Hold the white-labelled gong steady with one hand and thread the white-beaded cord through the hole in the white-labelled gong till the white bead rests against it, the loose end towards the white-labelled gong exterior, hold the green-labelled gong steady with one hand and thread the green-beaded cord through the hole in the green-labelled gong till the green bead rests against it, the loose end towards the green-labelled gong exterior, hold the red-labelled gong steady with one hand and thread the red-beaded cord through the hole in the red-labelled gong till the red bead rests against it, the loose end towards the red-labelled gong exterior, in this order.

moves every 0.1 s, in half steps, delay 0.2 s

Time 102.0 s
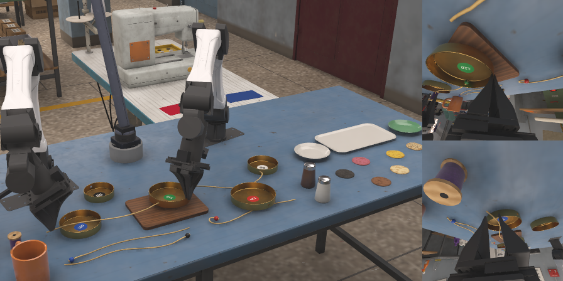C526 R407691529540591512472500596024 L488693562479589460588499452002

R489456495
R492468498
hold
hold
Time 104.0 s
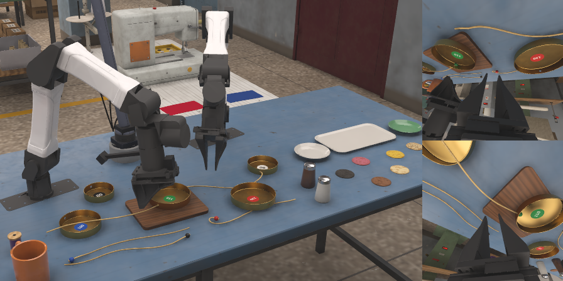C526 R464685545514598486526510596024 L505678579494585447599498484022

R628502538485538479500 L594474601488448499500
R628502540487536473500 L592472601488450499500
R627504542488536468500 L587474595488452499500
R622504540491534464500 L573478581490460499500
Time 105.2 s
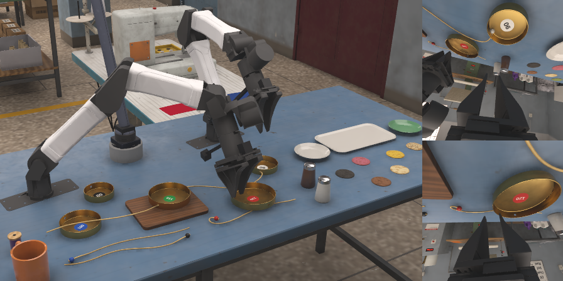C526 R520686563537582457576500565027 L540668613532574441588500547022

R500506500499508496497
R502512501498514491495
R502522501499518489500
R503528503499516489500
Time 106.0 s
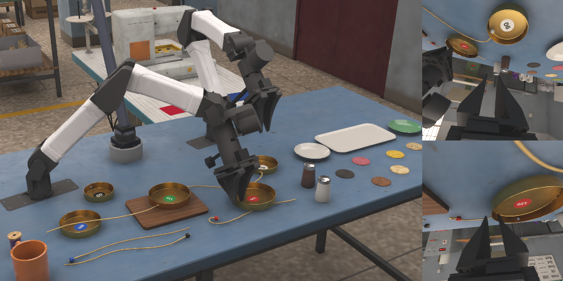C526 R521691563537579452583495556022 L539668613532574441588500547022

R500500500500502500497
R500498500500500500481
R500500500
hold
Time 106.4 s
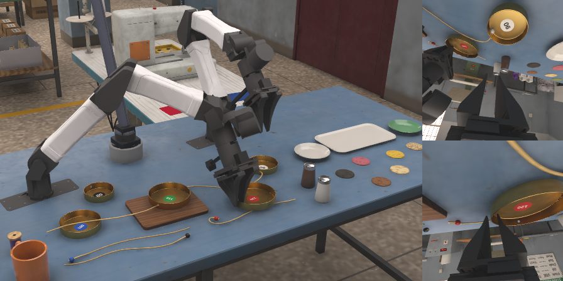C526 R521693564538579452583494555019 L539668613532574441588500547022

hold
hold
hold
R498492499
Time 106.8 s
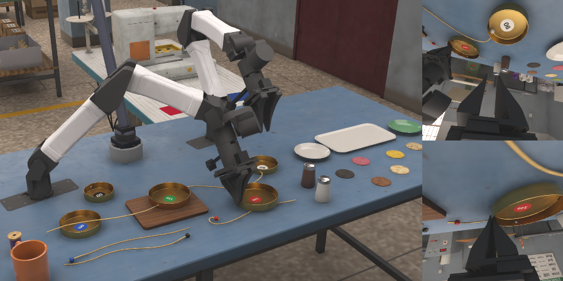C526 R521693564538579452583494556002 L539668613532574441588500547022

R496482499 L498502499502502501500
R495470505500494500500 L499506489507512498500
R492462512501486496500 L502512478514522494500
R479466521502472494500 L505520462526538489500
R464478531500458494500 L506526450533552484500
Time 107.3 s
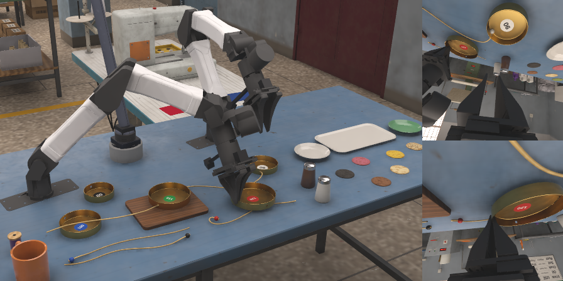C526 R520692564537580452583496556002 L539668613531574441589500546022

R451488542502446494500 L506530441536560483500
R446490551502438494500 L506532441535560485500
R443490557502434494500 L507534440535562485500
R441490560502434494500 L507534438535568487500
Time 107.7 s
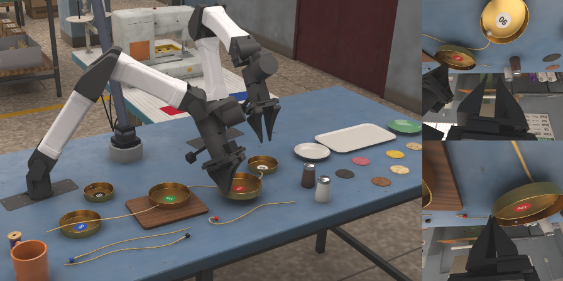C526 R512688569548580463565496576002 L540673604521583449598485515022

R445492563502436494500 L508534436532570488500
R448492566502438494500 L510536436532572490500
R452492566504440495500 L509536438529572492500
R457494565504444495500 L509534440528572495500
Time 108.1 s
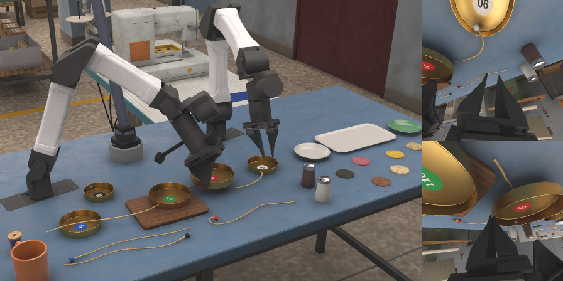C526 R499687580558580487528495596002 L541679592509592462592478468022

R465502557504452495500 L507532440526572497500
R477510543504464495500 L506530441525570499500
R489518530504478495500 L506532443522570502500
R499522518 L507532446522568504500
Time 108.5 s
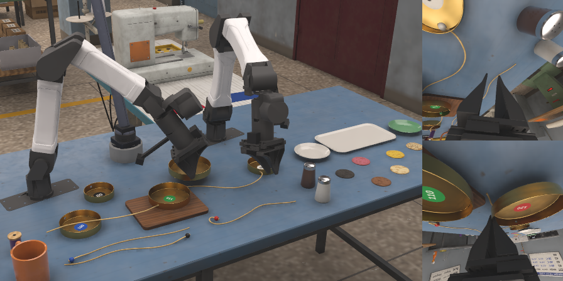C526 R489688591559581509492495600002 L543685581499598478566484427022

R506520510 L505526454517558505500
R509514507 L503518466513544504500
R509506507 L501510482507526504500
hold
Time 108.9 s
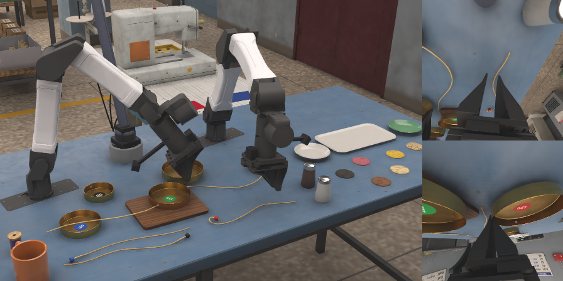C526 R487693594558580515482495598002 L544690571491599494529497404022

hold
hold
L499508496500506500496
L498518491500512500493
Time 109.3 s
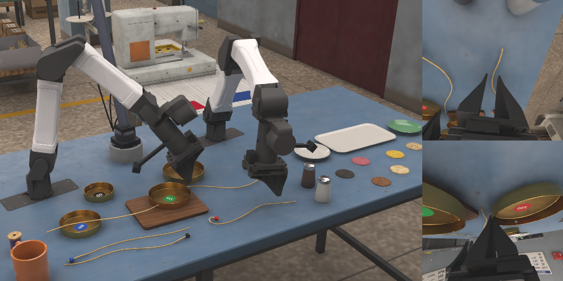C526 R487694595559580515482495598002 L545691569490599498518500402022

L497528489500516500500
L497534489500516500500
L496530493500512500500
L499522496
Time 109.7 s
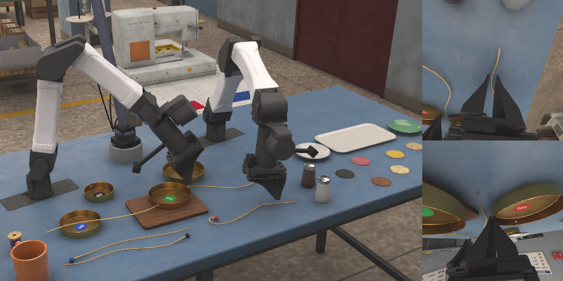C526 R487694595559580515482495598002 L544695567490599499511500401015

hold
hold
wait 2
L500504500500502500485
hold
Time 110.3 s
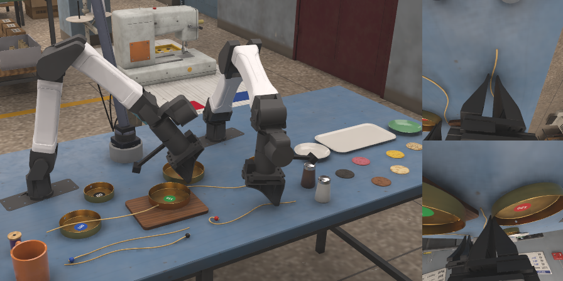C526 R487694595559580515482495598002 L544698566489599500507500400015

hold
hold
hold
hold
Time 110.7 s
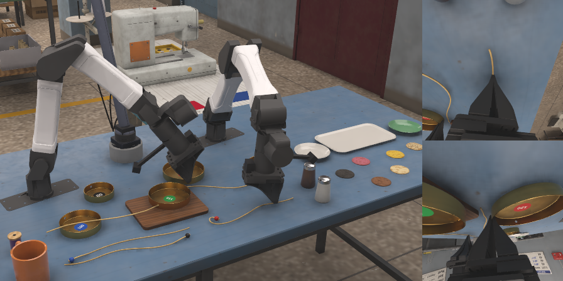C526 R487694595559580515482495598002 L544698568489599501507502400000

L499490489491502495500
L496472493485502494500
L492446500480504490500
L488424507477504485500
L486400519476506483500
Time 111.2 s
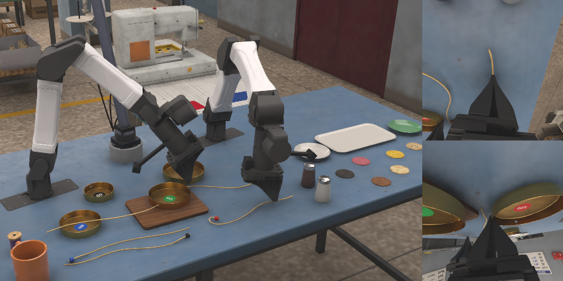C526 R487694595559580515482495598002 L543695567492600496506496400000

L485386531476506481500
L483378539478506481500
L482372543478506481500
L483370545478508481500
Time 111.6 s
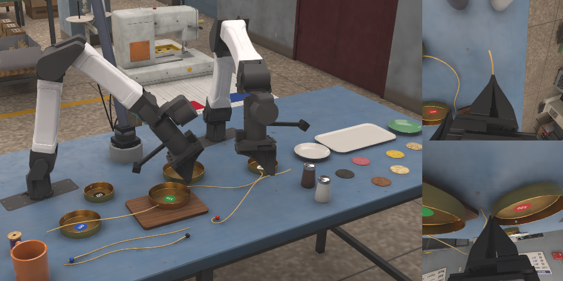C526 R487694595559580515482495598002 L541676571502598480501480402000

L485374548478508481500
L481380553480508482500
L475390558482510484500
L459410572482512491500
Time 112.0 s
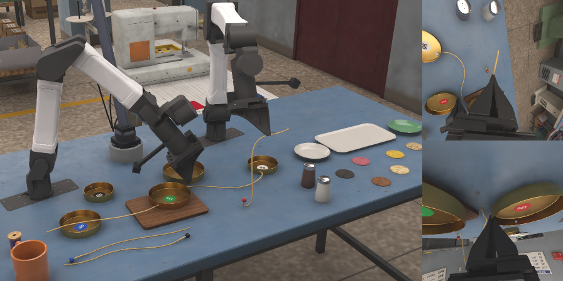C526 R487694595559580515482495598002 L538652579513593465493465406000

L443432584480514498500
L430450595481516503500
L421460603482516505500
L418468606483516508500
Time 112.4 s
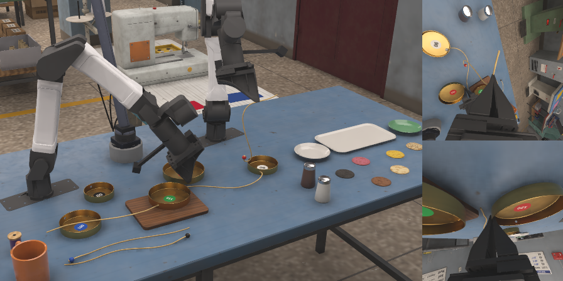C526 R487694595559580515482495598002 L529636592513586451484453413000

L416476601485516508500
L412488592489516511500
L409498578492514514500
L404506569493510519500
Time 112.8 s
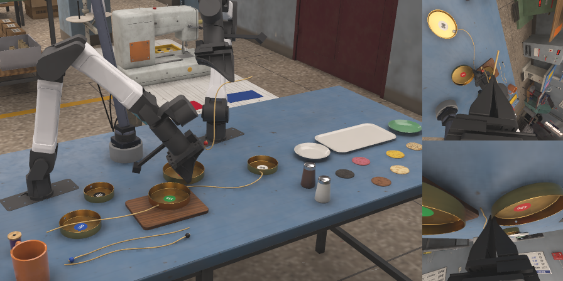C526 R487694595559580515482495598002 L515630609504581442478444420000

L396512560496510522500
L396514554498510520500
L400516553499510518500
L410514547497508518500
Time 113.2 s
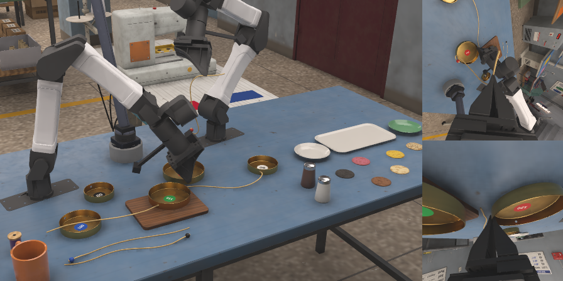C526 R487694595559580515482495598002 L494631623486577438478437426000

L420516542498508516500
L443524525499504510500
L467534505500500506500
L491558479499494502500
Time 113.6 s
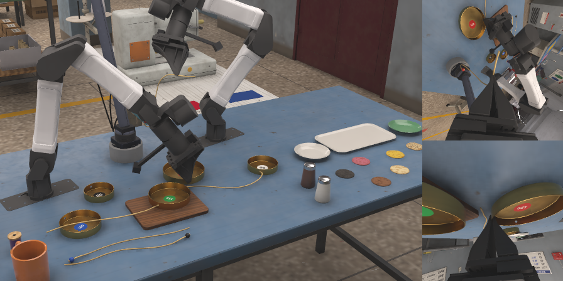C526 R487694595559580515482495598002 L477633632473574438480433429000

L503584459500490500500
L509608446499488498500
L513618439499486496500
L514622435499486496500
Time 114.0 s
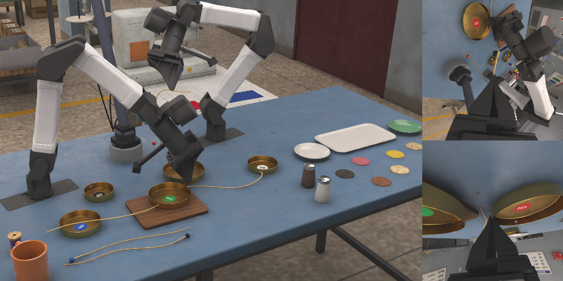C526 R487694595559579515482495598002 L475643629475574437484433428000

L517620434499488496500
L517612440499490496500
L517604449499490496500
L515588461
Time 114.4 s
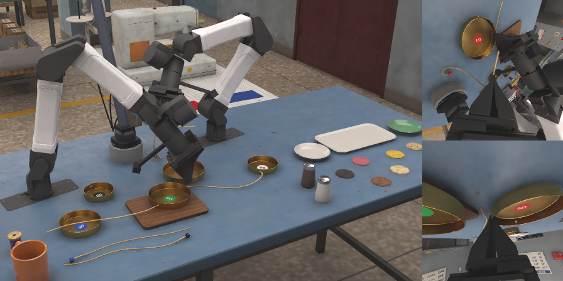C526 R487694595559579515482495598002 L478668615484574435490433427000

L513570470
L509550482500500500500
L507536490
L505520495
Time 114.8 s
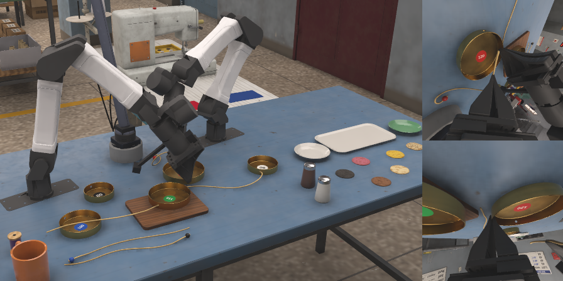C526 R487694595559579515482495598002 L480684608488574434492433426000

hold
hold
hold
hold
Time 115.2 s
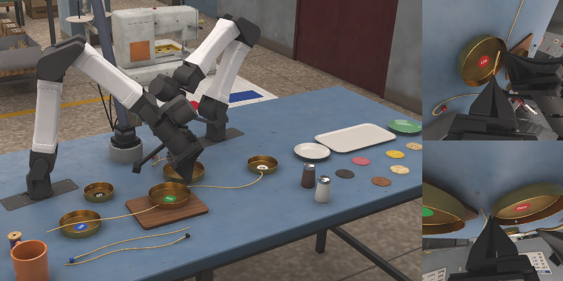C526 R487694595559579515482495598002 L481687607488574434492433427000

hold
hold
hold
hold
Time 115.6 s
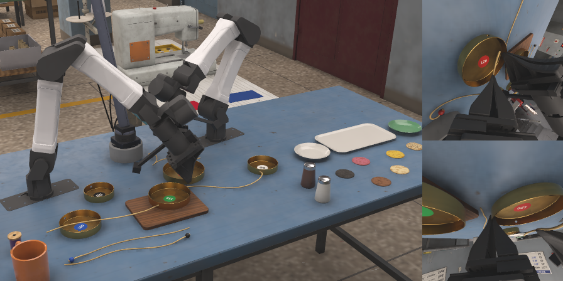C526 R487694595559579515482495598002 L481687607488574434492433426000

hold
hold
hold
hold
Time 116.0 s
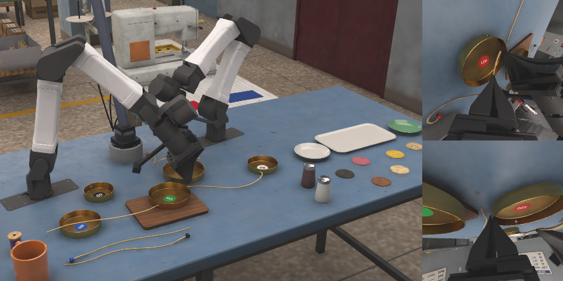C526 R487694595559579515482495598002 L481687607488574434492433426000

hold
hold
hold
hold
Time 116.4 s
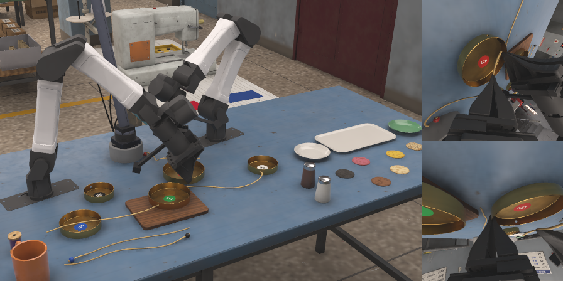C526 R487694595559579515482495598002 L481687607488574434492433426000

hold
L500506494501494504500
L501512490499486510500
L502518484499476518500
L503520482498472520500
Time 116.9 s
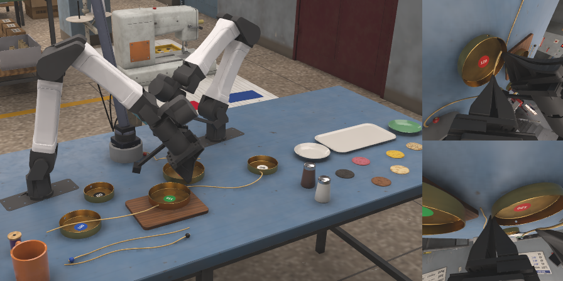C526 R487694595559579515482495598002 L481688607488574434493433426000

L504522487498478516500
L506522493499486510500
L507518498
L504514499
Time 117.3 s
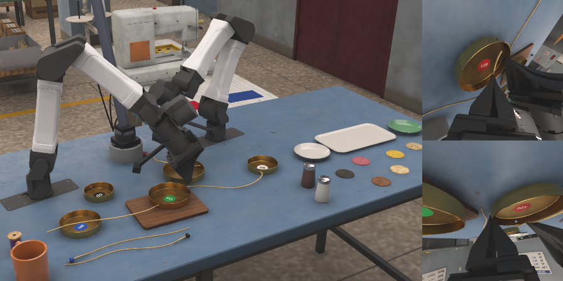C526 R487694595559579515482495598002 L482691604490572432510433427000

hold
L500504500
hold
hold
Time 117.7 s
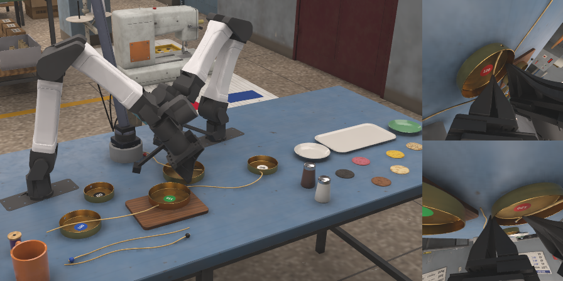C526 R488694595559579515482495598002 L483694604491572431515433427000

hold
L500500500
L501500502
L505500504
L507500504
L509500505
L508500502
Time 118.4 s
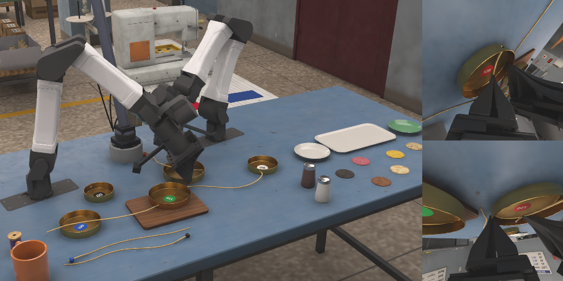C526 R488694595559579515482495598002 L483694604491572431515433428000

L506502502
hold
hold
hold
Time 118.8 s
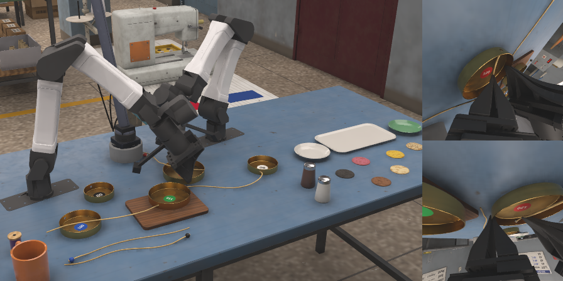C526 R488694595559579515482495598002 L485694605491572431516433428000

L506500502
L512500501
L523500500
L529500500
